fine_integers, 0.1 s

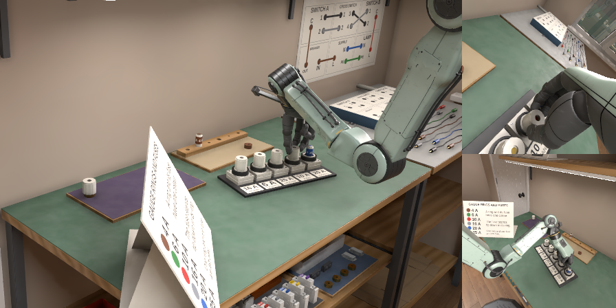R 506 -249 83, 0 -1 -100, -16 -99 1, 25, tips 20 33 148, 31 76 150, 8 77 149, -13 51 67. Base. Camera -130 1282 723, 45 -81 -38, -86 -51 8
50633,-24943,8334,31248,-2582,16,2464,1973,3320,14848,3136,7643,15008,827,7745,14944,-1337,5135,6704,0,0,0

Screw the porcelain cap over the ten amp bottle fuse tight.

50514,-24938,8420,31276,-2469,-25,974,1974,4369,14598,2986,6992,14808,827,7195,14744,-1332,5052,6746,4,-1,-2
